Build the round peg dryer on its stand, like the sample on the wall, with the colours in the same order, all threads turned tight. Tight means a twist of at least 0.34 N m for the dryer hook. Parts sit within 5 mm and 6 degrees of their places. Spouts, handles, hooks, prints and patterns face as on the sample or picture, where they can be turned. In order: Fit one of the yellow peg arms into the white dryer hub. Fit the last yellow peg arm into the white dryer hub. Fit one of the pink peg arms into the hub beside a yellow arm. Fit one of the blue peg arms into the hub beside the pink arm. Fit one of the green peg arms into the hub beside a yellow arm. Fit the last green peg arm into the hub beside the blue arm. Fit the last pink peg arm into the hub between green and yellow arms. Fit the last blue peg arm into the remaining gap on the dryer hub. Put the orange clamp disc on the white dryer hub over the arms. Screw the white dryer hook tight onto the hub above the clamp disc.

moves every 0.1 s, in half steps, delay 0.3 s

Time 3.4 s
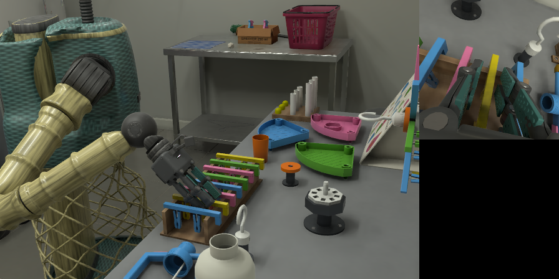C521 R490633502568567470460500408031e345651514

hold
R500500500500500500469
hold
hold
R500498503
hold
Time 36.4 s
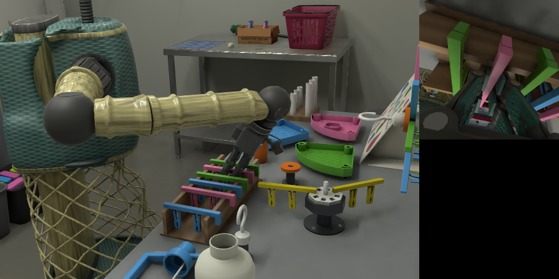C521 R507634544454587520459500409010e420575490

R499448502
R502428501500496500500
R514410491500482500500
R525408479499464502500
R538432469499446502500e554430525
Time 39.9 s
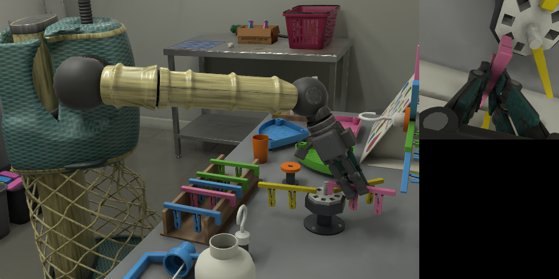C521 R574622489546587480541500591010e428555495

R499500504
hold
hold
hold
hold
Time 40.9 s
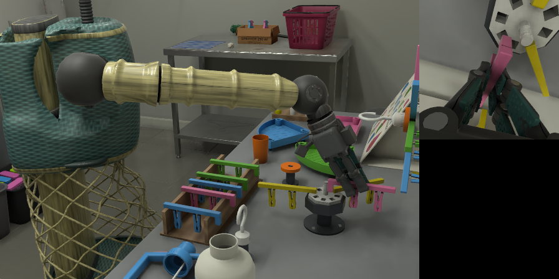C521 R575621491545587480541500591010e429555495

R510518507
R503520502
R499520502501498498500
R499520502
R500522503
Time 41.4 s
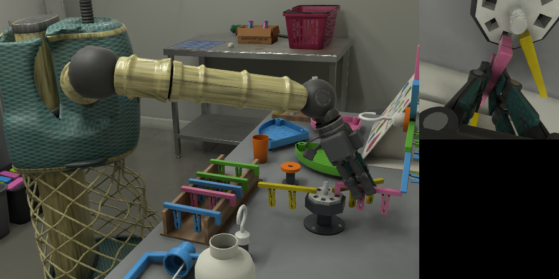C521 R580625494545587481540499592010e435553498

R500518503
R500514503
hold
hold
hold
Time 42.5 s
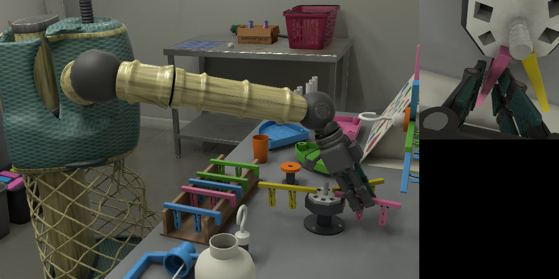C521 R580632494545587482539499592021e436555497

R496462505
R492440507497500500500
R483426510497514500509
R467424515498536499500
R456438520498556499500e485474504
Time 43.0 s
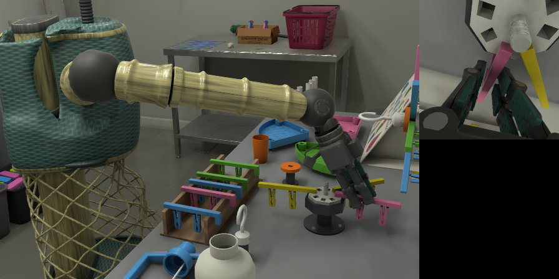C521 R579628493545587482539499592021e435554497

R448466524497568500500
R448488524499574502500
R447496521500576500500
R445498521498578499500
R444500518497578500500
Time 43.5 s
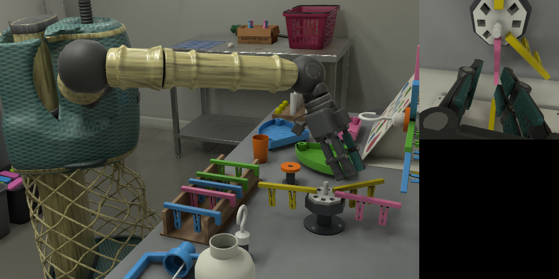C521 R570613496536587466570499572030e431547498

R445504517499576502500
R445506514500578500500
R444506511500578500500
R445504514502578501500
R445500521502576501500
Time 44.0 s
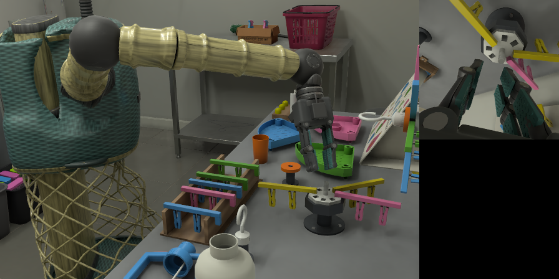C521 R556612502506586450599500510031e437538504

R445498524499576502500
R445498524499578502500
R446500522500578500500e502492504
R445504521500576500500e494480508
R443502523500576503500e484488501
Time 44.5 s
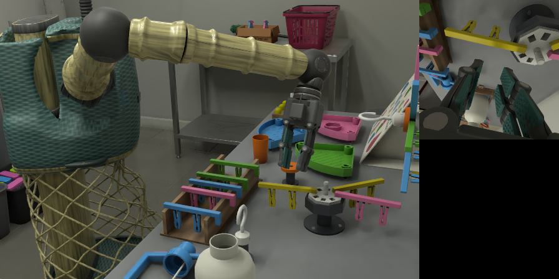C521 R541613506472587458583500444031e441535507

R438504526500578503500e467508483
R430512531500578500500
R422522532500572500500
R419528532502562501500
R425528531502552501500
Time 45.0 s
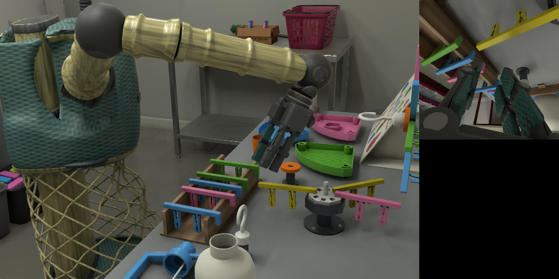C521 R526613513451586487526500403031e437533507

R437524528502542501500e425564460
R447520525502534501500e430596456
R459520525502524501500e448632456
R471516519500518503500e463656463
R482510507500512503500e479628477
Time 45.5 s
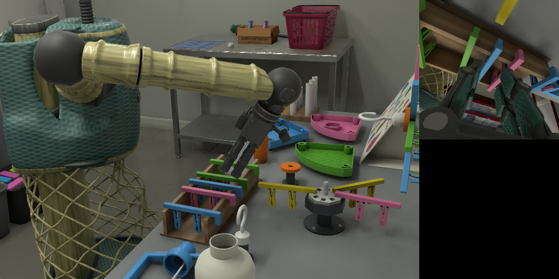C521 R506619520451586513473500404031e417546495

hold
hold
hold
hold
hold
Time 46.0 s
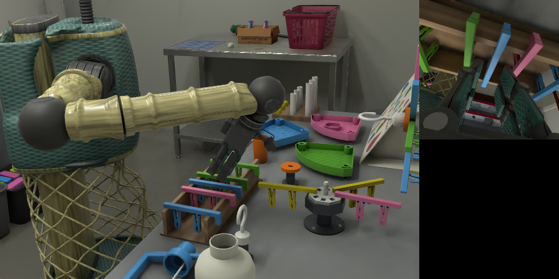C521 R499622522453586521459500409031e408576488

hold
R500496510
R498496509
hold
hold
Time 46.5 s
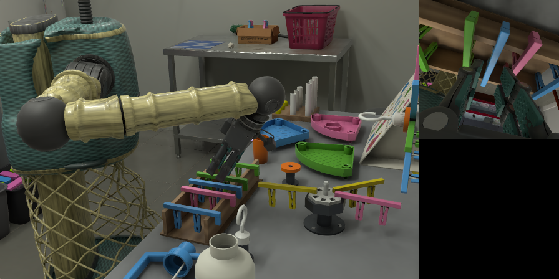C521 R499622522453586521459500409031e408574488

hold
R501506498
R498514496
R496528495
R495544494e492554494
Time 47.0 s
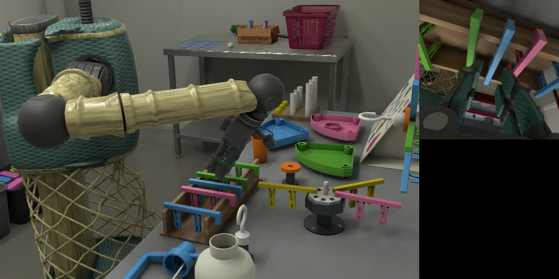C521 R499621524453586521459500409031e408574488

R492556494
R492552497500502500500
R496530502
R501512506
hold
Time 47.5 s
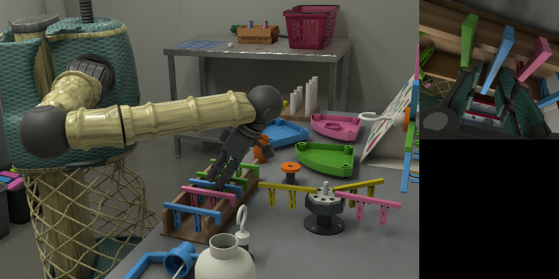C521 R498630523453586521459500409031e407583487

hold
hold
hold
R499498504500500500470
hold
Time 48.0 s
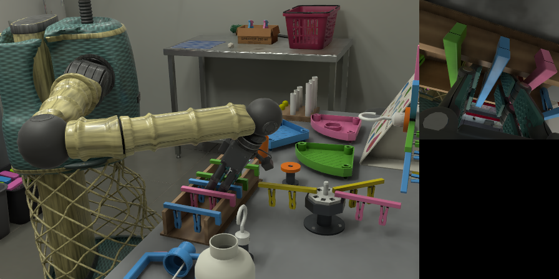C521 R498634522453586522459500409031e407584487

hold
hold
hold
hold
hold
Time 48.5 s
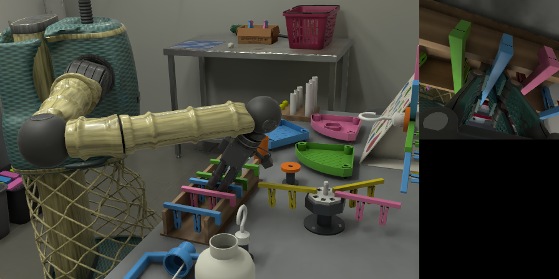C521 R497634523453586521459500409011e407584487

hold
hold
R501504496
R500506493
R500508493
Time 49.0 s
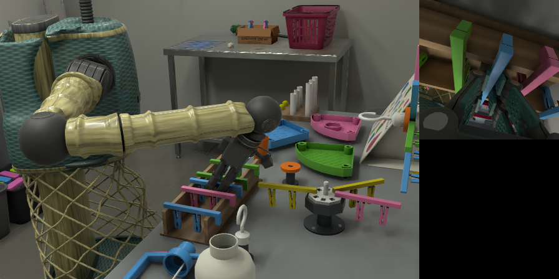C521 R498634523453586521459500409010e406585487

R499508494
R498510496
hold
R498510499
hold
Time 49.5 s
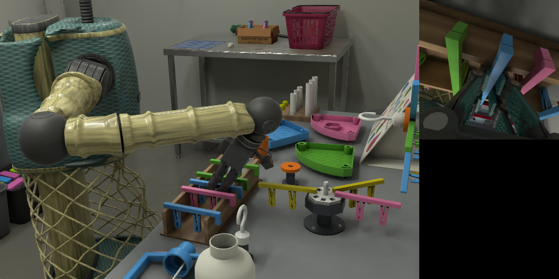C521 R498634522453586522459501409010e406585487

R497502500
R497494500
R499484502
R500474503
R501472506
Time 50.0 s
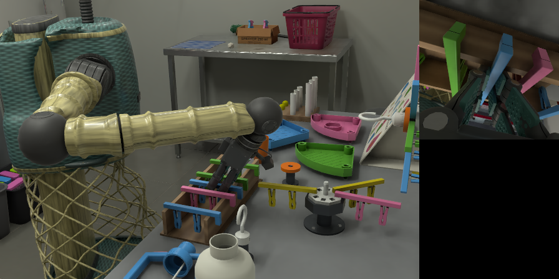C521 R498634522453586522459500409010e406586487

R500472507
R500474507
R502474507e502470504
R507456500500492500500
R516424492500480500500
